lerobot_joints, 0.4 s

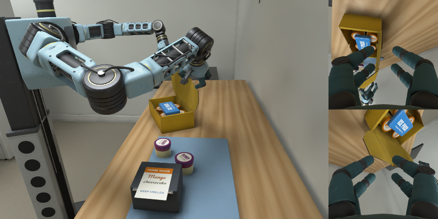R joints 52 51 -41 91 100 -74 -105, 553 -175 244, 19 70 -69, -71 59 39, 30, tips 19 -23 131, 19 23 131, -19 24 131, -19 -23 131. L joints 90 55 -90 82 118 -70 -148, 561 210 231, 10 -55 -83, 98 18 0, 30, tips 19 23 131, 19 -23 132, -19 -23 131, -19 23 131. Torso joints 732. Base. Camera 258 -965 474, 20 90 -38, 97 -24 -6
{"right_j1.pos": 52.4, "right_j2.pos": 50.7, "right_j3.pos": -41.5, "right_j4.pos": 90.7, "right_j5.pos": 100.1, "right_j6.pos": -74.4, "right_j7.pos": -104.6, "right_grip.pos": 27, "right_thumb_x.pos": 18.8, "right_thumb_y.pos": -23.2, "right_thumb_z.pos": 131.0, "right_index_x.pos": 18.6, "right_index_y.pos": 23.1, "right_index_z.pos": 131.3, "right_middle_x.pos": -18.6, "right_middle_y.pos": 23.5, "right_middle_z.pos": 130.9, "right_ring_x.pos": -18.6, "right_ring_y.pos": -23.0, "right_ring_z.pos": 131.0, "left_j1.pos": 89.8, "left_j2.pos": 54.7, "left_j3.pos": -90.5, "left_j4.pos": 81.6, "left_j5.pos": 118.1, "left_j6.pos": -69.7, "left_j7.pos": -148.1, "left_grip.pos": 27, "left_thumb_x.pos": 18.6, "left_thumb_y.pos": 23.1, "left_thumb_z.pos": 131.3, "left_index_x.pos": 18.6, "left_index_y.pos": -23.1, "left_index_z.pos": 131.5, "left_middle_x.pos": -18.6, "left_middle_y.pos": -23.4, "left_middle_z.pos": 131.2, "left_ring_x.pos": -18.6, "left_ring_y.pos": 23.0, "left_ring_z.pos": 131.2, "t1.pos": 732.0, "forward.pos": 0.0, "left.pos": 0.0, "turn_left.pos": 0.0}

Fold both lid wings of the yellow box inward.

{"right_j1.pos": 58.9, "right_j2.pos": 42.2, "right_j3.pos": -47.9, "right_j4.pos": 80.5, "right_j5.pos": 91.4, "right_j6.pos": -82.1, "right_j7.pos": -141.2, "right_grip.pos": 27, "right_thumb_x.pos": 18.8, "right_thumb_y.pos": -23.2, "right_thumb_z.pos": 130.9, "right_index_x.pos": 18.6, "right_index_y.pos": 23.0, "right_index_z.pos": 131.4, "right_middle_x.pos": -18.6, "right_middle_y.pos": 23.6, "right_middle_z.pos": 130.8, "right_ring_x.pos": -18.6, "right_ring_y.pos": -23.4, "right_ring_z.pos": 130.8, "left_j1.pos": 86.7, "left_j2.pos": 53.2, "left_j3.pos": -90.8, "left_j4.pos": 82.7, "left_j5.pos": 116.4, "left_j6.pos": -65.7, "left_j7.pos": -149.6, "left_grip.pos": 27, "left_thumb_x.pos": 18.6, "left_thumb_y.pos": 23.1, "left_thumb_z.pos": 131.2, "left_index_x.pos": 18.6, "left_index_y.pos": -23.7, "left_index_z.pos": 131.2, "left_middle_x.pos": -18.6, "left_middle_y.pos": -23.2, "left_middle_z.pos": 131.2, "left_ring_x.pos": -18.6, "left_ring_y.pos": 22.7, "left_ring_z.pos": 131.2, "t1.pos": 732.3, "forward.pos": 0.0, "left.pos": 0.0, "turn_left.pos": 0.0}
